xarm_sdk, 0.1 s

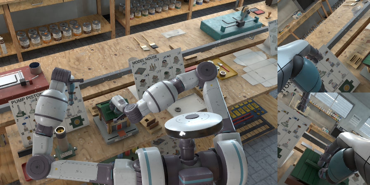R 607 295 202, 44 15 -88, 84 26 47, 3, tips 21 46 153, 34 69 154, 9 70 154. L 661 541 304, 0 0 -100, -100 0 0, 119, tips 22 14 152, 30 -130 154, 6 -130 154. Camera -663 388 1449, 74 -14 -66, -16 -99 3
right.set_servo_cartesian([606.9, 295.5, 202.1, 152.1, -0.6, 107.7])
right.set_gripper_position(21)
right.move_thumb(21.0, 46.3, 152.9)
right.move_index(33.8, 69.2, 154.4)
right.move_middle(8.8, 70.0, 154.1)
left.set_servo_cartesian([661.0, 540.7, 303.7, 180.0, 0.0, -90.0])
left.set_gripper_position(850)
left.move_thumb(21.5, 13.7, 151.9)
left.move_index(29.9, -129.7, 153.6)
left.move_middle(5.8, -130.2, 154.5)

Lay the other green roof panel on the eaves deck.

right.set_servo_cartesian([607.5, 295.5, 196.8, 152.2, -0.4, 107.5])
right.set_gripper_position(0)
right.move_thumb(22.2, 58.6, 148.4)
right.move_index(32.4, 63.8, 152.7)
right.move_middle(8.3, 64.8, 151.6)
left.set_servo_cartesian([661.2, 540.5, 303.7, 180.0, 0.0, -90.0])
